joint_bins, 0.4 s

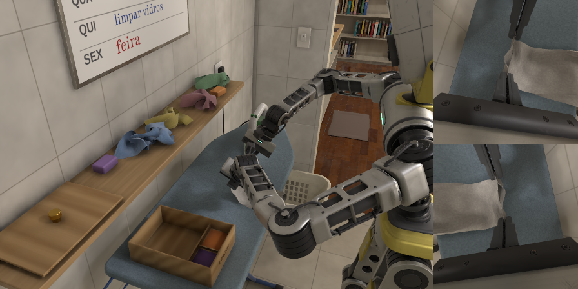R joints 75 42 -92 105 -119 48 -21, 503 -76 960, 42 41 -81, 90 -6 43, 2. L joints 65 37 -81 98 70 -44 -42, 510 23 961, 34 -59 -73, -89 5 -46, 2. Torso joints 484. Base. Camera 236 941 1653, 30 -81 -50, -94 -33 -2

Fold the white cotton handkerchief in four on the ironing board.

119 134 128 150 95 131 152 8 113 140 128 155 83 139 153 8 128 128 128 128
